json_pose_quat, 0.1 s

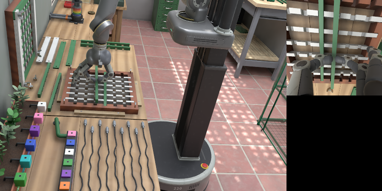R 506 187 836, 3 0 -100, 100 3 3, 5, tips 0 -16 158, 30 105 171, 0 12 160, -30 106 171. Base. Camera 512 1468 1600, -16 -83 -54, -99 10 13
{"arm": {"position": [0.506, 0.187, 0.836], "rotation": [0.010, 0.696, 0.718, 0.010], "gripper": 0.005, "thumb": [0.000, -0.016, 0.158], "index": [0.030, 0.105, 0.171], "middle": [0.000, 0.012, 0.160], "ring": [-0.030, 0.106, 0.171]}, "base": [0.000, 0.000, 0.000]}

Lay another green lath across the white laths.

{"arm": {"position": [0.507, 0.192, 0.835], "rotation": [0.011, 0.704, 0.710, 0.013], "gripper": 0.000, "thumb": [0.000, -0.013, 0.157], "middle": [0.000, 0.009, 0.159]}}
